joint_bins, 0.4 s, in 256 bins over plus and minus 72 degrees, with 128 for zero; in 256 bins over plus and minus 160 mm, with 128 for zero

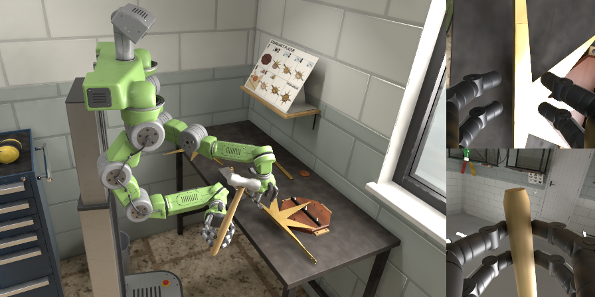R joints -10 -39 49 82 33 143 111, 298 -399 1020, -18 -98 0, 97 -17 -20, 17, tips 18 -17 146, 18 16 146, -18 19 146, -18 -14 146. L joints -38 25 47 25 126 118 20, 560 -95 929, 17 19 -97, 90 38 23, 40, tips 18 28 147, 18 -28 146, -18 -28 147, -18 28 147. Torso joints 753. Base. Camera 89 -1290 1864, 20 85 -48, 98 -20 5

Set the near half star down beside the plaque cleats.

128 128 128 128 128 128 128 4 128 128 128 128 128 128 128 128 128 128 128 128 128 127 129 128 128 128 128 80 128 128 128 128 128 128 128 128 128 128 128 128 128 128 128 128
